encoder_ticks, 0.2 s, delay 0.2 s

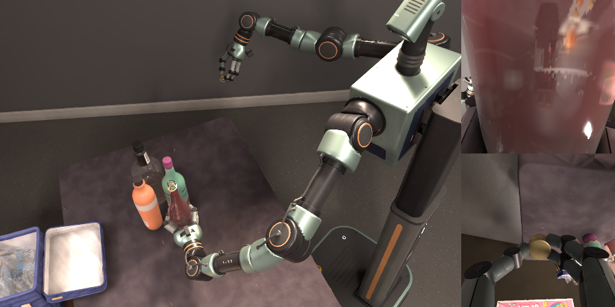R joints 77 -18 23 24 -81 -146, 716 86 261, 16 53 -83, -96 29 0, 19, tips 0 -19 144, 12 18 146, -12 18 146. L joints -25 63 60 11 65 -41, 449 591 137, 91 -41 2, 41 91 0, 24, tips 0 25 143, 12 -16 143, -12 -16 143. Torso joints 788. Camera -261 962 1235, 50 -45 -74, -72 -69 -7
2925,1840,2310,2321,1123,392,19,0,-19,144,12,18,146,-12,18,146,1761,2760,2733,2175,2782,1585,24,0,25,143,12,-16,143,-12,-16,143,788

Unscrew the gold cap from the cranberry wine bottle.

2899,1818,2333,2304,1155,431,5,0,11,129,12,-7,134,-12,-7,135,1868,2693,2639,2059,2764,1620,9,0,-4,129,12,-3,140,-12,-2,139,789
